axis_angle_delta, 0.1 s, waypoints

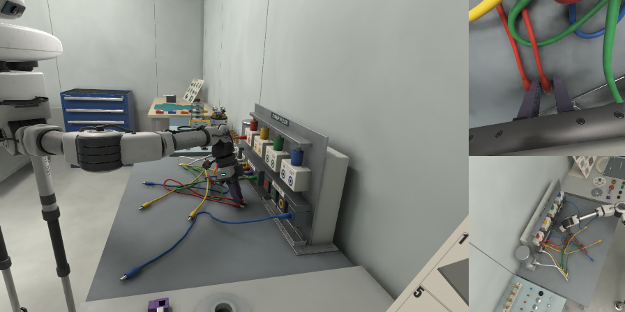R 858 129 819, 35 -8 -93, 16 99 -2, 22. Base. Camera 926 -680 1240, -10 94 -32, 99 13 5

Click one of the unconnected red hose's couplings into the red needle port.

position: 0.0 0.0 -0.1
base: 0.0 0.0 0.0
